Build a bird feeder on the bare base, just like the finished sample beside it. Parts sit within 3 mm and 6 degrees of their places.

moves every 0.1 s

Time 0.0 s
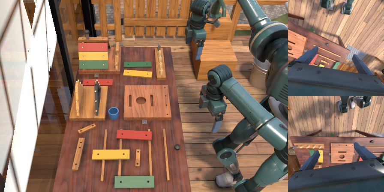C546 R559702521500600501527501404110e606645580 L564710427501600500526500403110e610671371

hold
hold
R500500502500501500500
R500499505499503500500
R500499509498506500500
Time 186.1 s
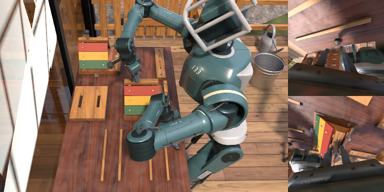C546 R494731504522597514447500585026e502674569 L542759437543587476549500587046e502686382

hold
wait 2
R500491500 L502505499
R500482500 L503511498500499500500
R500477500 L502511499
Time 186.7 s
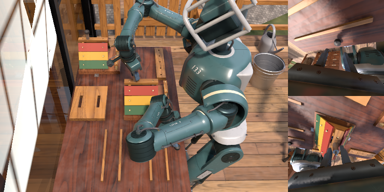C546 R494727504522597514447500585026e502672569 L543761437543587476549500587046e502687382

R500476501 L501509500
R499476505
R497478513500500500540
R494485528499500501540e517490522
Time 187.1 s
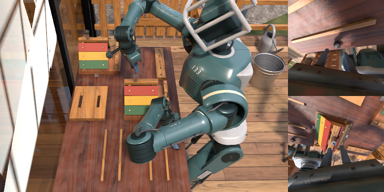C546 R494717506521597514447500585030e504668571 L543764437543587477548500588046e501689382

R490491542498500503540e526490532
R489496548498500504540e529500537
R488498549498500504532e529507535
R487499550497500504500
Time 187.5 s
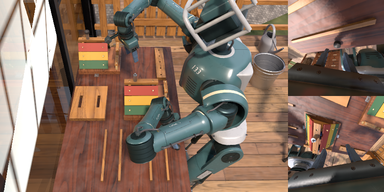C546 R489714526516598510447500585066e516667586 L543764437543587477548500588046e501689382

R487500549497499504500
R487501549497499505500
R488502549498500505500
R488502549498501505500
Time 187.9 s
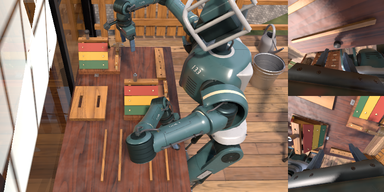C546 R484715548510599506447500585080e530673598 L543764437543587477548500588046e501689382

R487502549497500505500
R487501549497500505500
R488502548498500504500
R490502541499500503500e514503506
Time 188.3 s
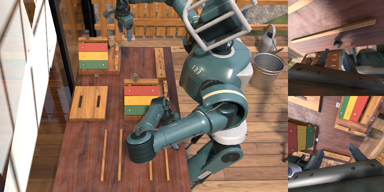C546 R479715569503600501447501585080e540678604 L543764437543587477548500588046e501689382

R491502534499500502500e510501504
R493501525500500502500
R496501516
R498500508
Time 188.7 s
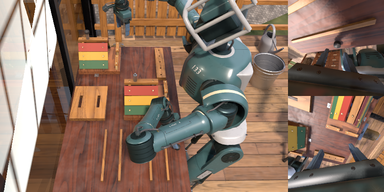C546 R476716580501600500447500585080e544679605 L543764437543587477548500588046e501689382

R500500502500500500500
hold
hold
L499510500500500501500
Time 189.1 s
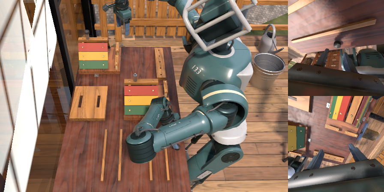C546 R476716581501600500447500585080e544679605 L543764437543587477548500588046e501689382

L499519500501499501500
L500520500
L500515500
L500508500
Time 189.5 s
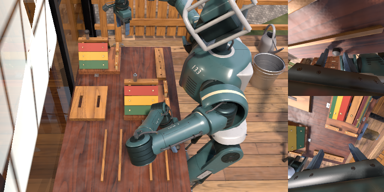C546 R476716581501600500447500585080e544679605 L543772437543588478547499588046e501694382

hold
hold
L500500500500500500472
hold
hold
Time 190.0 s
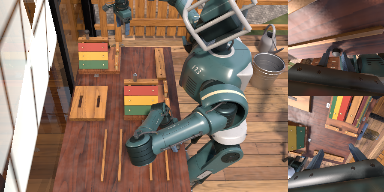C546 R476716581501600500447500585080e544679605 L543772437542588478547499588032e501694383

hold
hold
hold
hold
L500500500500500500490
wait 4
L498489503500499500500
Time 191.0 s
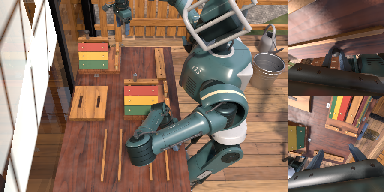C546 R476716581501600500447500585080e544679605 L543772437542588478547499588024e501694383

L495477507500496500500
L488468517500491500500
L482465526500486500500
L478464532499484500500
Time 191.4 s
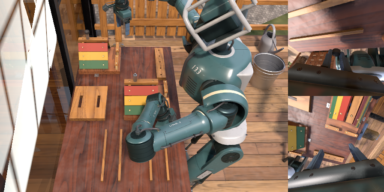C546 R476716581501600501447500585080e544679605 L538759443544588483536500593024e501687383

L476465534500484500500
L475467535500484500500e495481514
L474468536500484500500e495481515
L474468536500484500500
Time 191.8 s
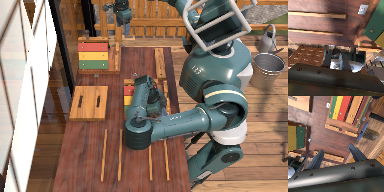C546 R476716581501600501447500585080e544679605 L527744459547588494512500599024e499679389

L474469536500484499500
L474470536501484500500
L474469536501484500500
L474469536500484500500
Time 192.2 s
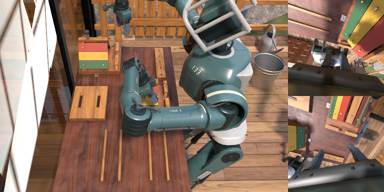C546 R476716581501600501447500585080e544679605 L516731474547588506488500599024e497673398

L473469537500483500500
L472470537500483500500
L472471537501484500500
L472474537501485501500
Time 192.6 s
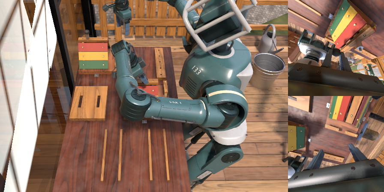C546 R476716581501600501447500585080e544679605 L504718490545588517464500593024e496667408

L474478536500485501500
L480492528500488500500
L486506518500492500500
L493513508
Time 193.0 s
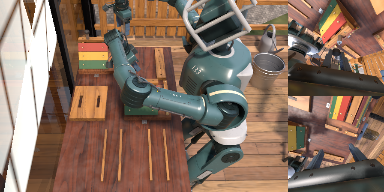C546 R476716581501600501447500585080e544679605 L495713503541588524449500586024e496666418

L498513503
L500508500
hold
L500501499
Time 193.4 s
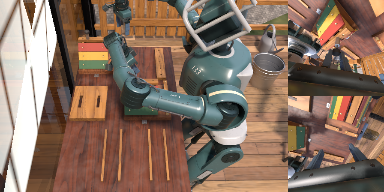C546 R476716581501600500447500585080e544679605 L494717503541588525448500585024e496667419

hold
L500500500500499500500
hold
hold
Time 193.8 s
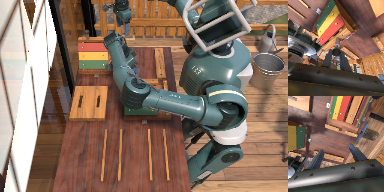C546 R476716581501600500447500585080e544679605 L494717503540588525447500585024e496667419

hold
L500501500
L499502500
L499503500
L500504500
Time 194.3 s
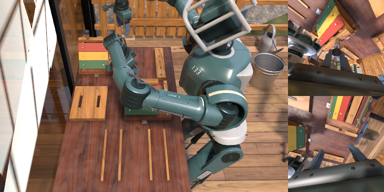C546 R476716581501600500447500585080e544679605 L494718503540588525447500585024e496668419

L500505500
L500506500
L500506500
L500506500
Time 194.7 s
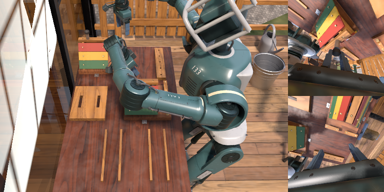C546 R476716581501600500447500585080e544679605 L494720503540588525447500585024e495669419

L500506500
L500506500
L500504500
hold
L500501500
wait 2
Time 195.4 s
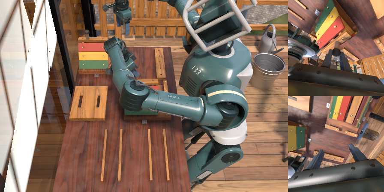C546 R476716581501600500447500585080e544679605 L494722503540588525447500585024e495670419

L500501500500500500510
hold
hold
hold
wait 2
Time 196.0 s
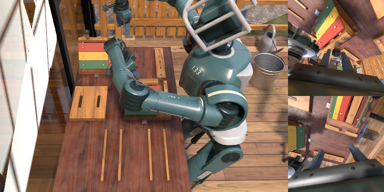C546 R476716581501600500447500585080e544679605 L494722503540588525447500585034e495670419

L500490500
L501479499
L504473496
L508472489500501500540
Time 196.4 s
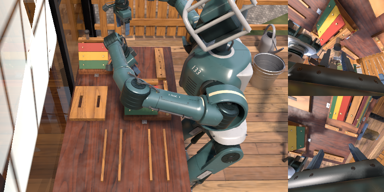C546 R476716581501600500447500585080e544679605 L495715503540588525447500585034e496666418

L517474476500501500540
L526476464500500500540
L530480458500500500540
L531483458500501500532
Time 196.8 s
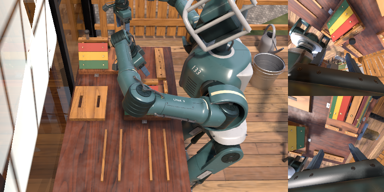C546 R476716581501600500447500585080e544679605 L504705489540588525448499585067e500660403

L528487461
L524490466
L518493475
L512495484
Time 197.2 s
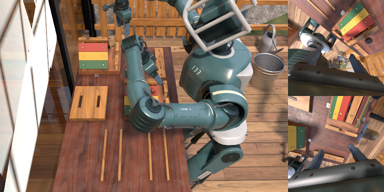C546 R476716581501600500447500585080e544679605 L515700475540588525448499585090e505658388

L505498493
L501500498
L500500500
hold
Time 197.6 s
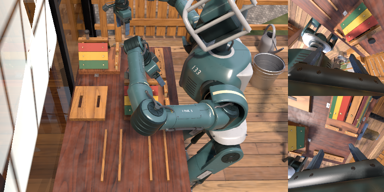C546 R476716581501600500447500585080e544679605 L516700473540588525448500586090e506658386

hold
hold
hold
hold
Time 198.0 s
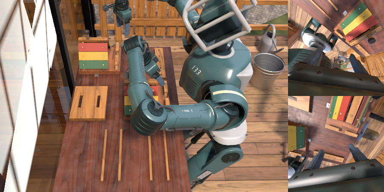C546 R476716581501600500447500585080e544679605 L516700473540588525448500586090e506658386

hold
hold
hold
hold
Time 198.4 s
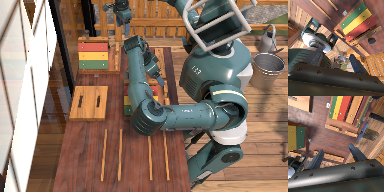C546 R476716581501600500447500585080e544679605 L516700473540588525448500586090e506658386

done
